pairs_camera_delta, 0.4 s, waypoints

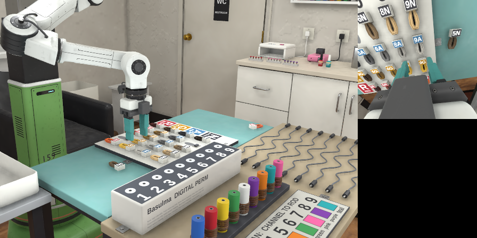R -136 48 1213, -2 95 31, -66 22 -72, 50. Base. Camera 494, 2 -95 -31

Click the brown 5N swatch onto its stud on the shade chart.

position x=-34 y=+44 z=-93 rotation rx=+0.1 ry=+4.3 rz=+1.4 | base forward=+0 left=+0 turn_left=+0.0
